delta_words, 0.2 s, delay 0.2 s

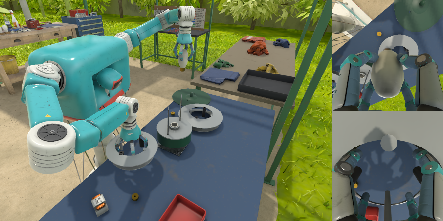R -138 568 577, 1 100 -1, 97 -1 26, 111, tips 0 -63 125, 62 0 125, 0 62 126, -62 0 125. L 98 307 1024, 0 100 0, 35 0 94, 45, tips 0 29 122, 30 0 122, 0 -29 122, -29 0 122. Base. Camera 679, 1 54 84, 100 -1 0

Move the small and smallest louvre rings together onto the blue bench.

R down 64 tipaway 0 open 15t500489497i509500497m500510497r490500497 L right 0 close 15t500471484i456499469m505542470r539499476 B500500500
